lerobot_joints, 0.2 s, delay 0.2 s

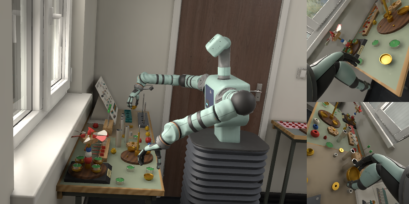R joints 31 81 -22 90 125 -71 -21, 497 -417 158, 0 -1 -100, 69 72 0, 39, tips 13 11 105, 20 62 105, 5 63 105. L joints 56 104 -78 120 85 -24 20, 420 381 113, 0 0 -100, -91 42 0, 61, tips 12 -2 105, 20 -76 105, 5 -76 105. Torso joints 240. Base. Camera 532 1634 689, -8 -97 -23, -99 6 9
{"right_j1.pos": 30.7, "right_j2.pos": 80.9, "right_j3.pos": -21.8, "right_j4.pos": 89.6, "right_j5.pos": 124.8, "right_j6.pos": -70.9, "right_j7.pos": -20.8, "right_grip.pos": 48, "right_thumb_x.pos": 13.1, "right_thumb_y.pos": 11.5, "right_thumb_z.pos": 104.6, "right_index_x.pos": 20.0, "right_index_y.pos": 62.5, "right_index_z.pos": 105.2, "right_middle_x.pos": 5.2, "right_middle_y.pos": 62.8, "right_middle_z.pos": 105.0, "left_j1.pos": 56.5, "left_j2.pos": 104.4, "left_j3.pos": -77.7, "left_j4.pos": 119.9, "left_j5.pos": 85.2, "left_j6.pos": -23.9, "left_j7.pos": 20.1, "left_grip.pos": 75, "left_thumb_x.pos": 12.3, "left_thumb_y.pos": -2.4, "left_thumb_z.pos": 104.9, "left_index_x.pos": 20.4, "left_index_y.pos": -75.5, "left_index_z.pos": 105.3, "left_middle_x.pos": 5.5, "left_middle_y.pos": -75.8, "left_middle_z.pos": 105.3, "t1.pos": 240.4, "forward.pos": 0.0, "left.pos": 0.0, "turn_left.pos": 0.0}

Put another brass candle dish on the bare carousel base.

{"right_j1.pos": 34.9, "right_j2.pos": 86.8, "right_j3.pos": -24.6, "right_j4.pos": 108.4, "right_j5.pos": 119.1, "right_j6.pos": -65.9, "right_j7.pos": -1.9, "right_grip.pos": 30, "right_thumb_x.pos": 14.1, "right_thumb_y.pos": 25.8, "right_thumb_z.pos": 102.6, "right_index_x.pos": 19.1, "right_index_y.pos": 54.4, "right_index_z.pos": 104.0, "right_middle_x.pos": 5.2, "right_middle_y.pos": 55.8, "right_middle_z.pos": 103.3, "left_j1.pos": 56.4, "left_j2.pos": 104.3, "left_j3.pos": -77.7, "left_j4.pos": 119.8, "left_j5.pos": 85.1, "left_j6.pos": -23.8, "left_j7.pos": 20.1, "left_grip.pos": 75, "left_thumb_x.pos": 12.4, "left_thumb_y.pos": -3.3, "left_thumb_z.pos": 104.9, "left_index_x.pos": 20.3, "left_index_y.pos": -75.3, "left_index_z.pos": 105.3, "left_middle_x.pos": 5.4, "left_middle_y.pos": -75.5, "left_middle_z.pos": 105.3, "t1.pos": 240.9, "forward.pos": 0.0, "left.pos": -0.1, "turn_left.pos": 0.0}
